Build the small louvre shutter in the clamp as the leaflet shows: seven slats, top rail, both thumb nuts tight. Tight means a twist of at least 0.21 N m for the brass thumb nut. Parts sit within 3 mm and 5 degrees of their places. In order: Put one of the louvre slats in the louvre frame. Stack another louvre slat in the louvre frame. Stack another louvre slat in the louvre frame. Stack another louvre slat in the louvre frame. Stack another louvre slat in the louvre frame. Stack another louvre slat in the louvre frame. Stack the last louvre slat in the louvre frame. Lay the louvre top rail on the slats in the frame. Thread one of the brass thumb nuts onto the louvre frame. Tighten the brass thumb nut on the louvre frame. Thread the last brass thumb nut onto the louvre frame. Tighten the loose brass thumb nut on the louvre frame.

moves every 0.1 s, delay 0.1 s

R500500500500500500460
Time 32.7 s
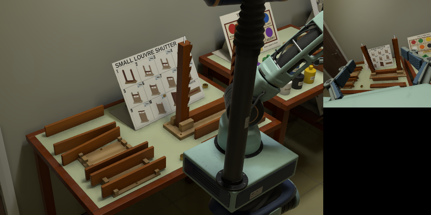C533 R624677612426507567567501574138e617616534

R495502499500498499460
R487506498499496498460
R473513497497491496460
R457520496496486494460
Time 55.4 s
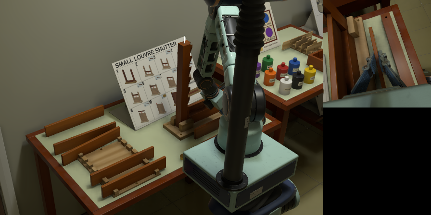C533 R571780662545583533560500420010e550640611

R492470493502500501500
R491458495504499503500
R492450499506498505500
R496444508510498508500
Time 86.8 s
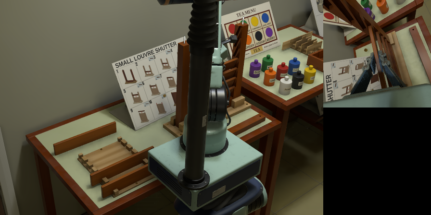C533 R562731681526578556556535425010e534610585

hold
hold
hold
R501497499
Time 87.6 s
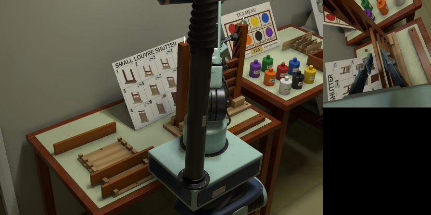C533 R562727680527578556556535425033e533608582

R492466497497513501500
R481464501496521502500
R470465503496525503500
R466467504496527503500
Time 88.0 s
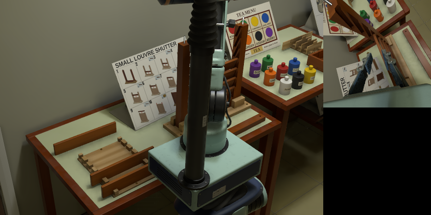C533 R559713678535581548540533414034e536604575

R463469504496529502500
R460474502497529502500
R457480499498529502500
R455486496498529502500
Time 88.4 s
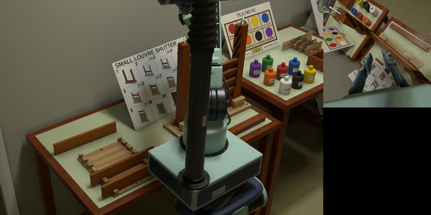C533 R543699679546585526501529404034e529607581

R453493493498528502500
R453500490498528502500
R453506487498529503500
R453512486498529502500
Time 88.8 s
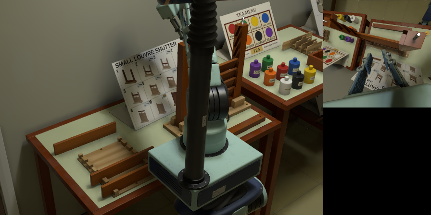C533 R523695675549587503460525412034e518617592

R454517485498529502500
R454521483498529502500
R457524482499529502500
R457527481499529503500
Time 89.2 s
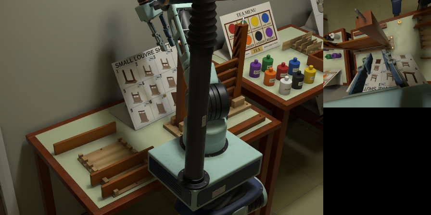C533 R503702669542589481426521436034e508630602

R458529481498528503500
R459530480498528503500
R458532479498529503500
R458534478498529504500
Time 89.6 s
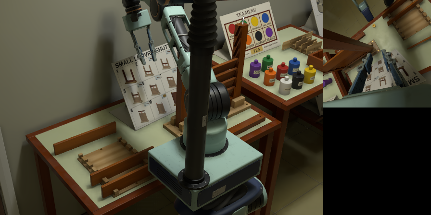C533 R484714660527589464406517471034e502640607

R459535479498529505500
R459536479499529505500e504500503
R459537479499529505500
R459537478499528505500
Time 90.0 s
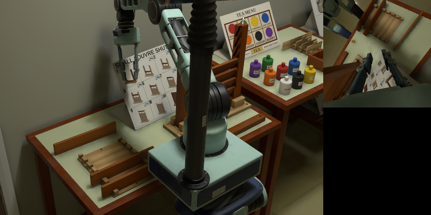C533 R466729651505589455402512513034e502643608

R459538478499529505500
R459538478499529506500
R460538479499528506500
R461537479500527506500
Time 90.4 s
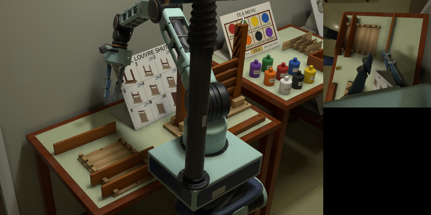C533 R448745642480587455415506552034e502641607

R465534481500524506500
R473527485501519505500
R483518491501513503500
R491510495501507502500
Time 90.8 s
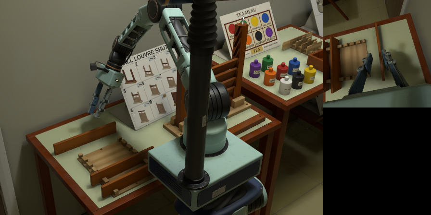C533 R432759634459584465437502578034e501641607

R496505498501503501500
hold
hold
R497504497
